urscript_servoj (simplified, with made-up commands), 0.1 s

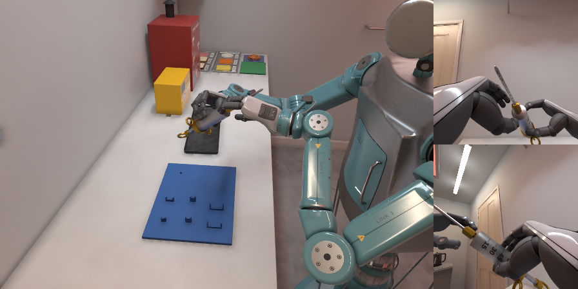R joints 43 29 -25 92 117 -38 -20, 562 -74 302, 2 96 -28, 73 18 66, 29, tips 15 22 124, 22 66 125, 4 67 125. L joints 57 19 -58 133 -13 -79 93, 497 -20 351, 63 -62 -47, -73 -28 -62, 36, tips 15 -21 124, 21 -72 125, 4 -72 125. Torso joints 314. Base. Camera 501 717 728, 4 -84 -54, -100 -5 1
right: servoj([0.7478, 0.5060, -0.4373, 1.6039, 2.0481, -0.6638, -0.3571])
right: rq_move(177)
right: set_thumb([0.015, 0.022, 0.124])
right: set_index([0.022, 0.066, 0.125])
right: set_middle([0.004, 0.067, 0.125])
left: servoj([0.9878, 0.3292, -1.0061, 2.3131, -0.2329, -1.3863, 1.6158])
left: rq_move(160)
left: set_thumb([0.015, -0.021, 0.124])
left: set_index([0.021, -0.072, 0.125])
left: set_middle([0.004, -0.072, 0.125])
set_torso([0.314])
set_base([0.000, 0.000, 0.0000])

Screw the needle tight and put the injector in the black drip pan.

right: servoj([0.7452, 0.5071, -0.4356, 1.6072, 2.0509, -0.6619, -0.3533])
right: rq_move(217)
right: set_thumb([0.018, 0.045, 0.118])
right: set_index([0.020, 0.052, 0.121])
right: set_middle([0.004, 0.060, 0.123])
left: servoj([0.9937, 0.3196, -1.0060, 2.3090, -0.2281, -1.3956, 1.6118])
left: rq_move(162)
left: set_thumb([0.015, -0.023, 0.124])
left: set_middle([0.004, -0.071, 0.125])
